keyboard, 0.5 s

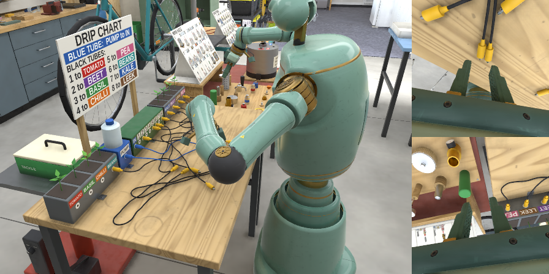R 86 536 1578, -41 91 12, -30 -1 -95, 30. L 36 637 968, 30 95 6, -16 -1 99, 31. Base. Camera 692, -1 49 87, 100 2 0

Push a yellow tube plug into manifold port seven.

L> a36 r8 s45 e7
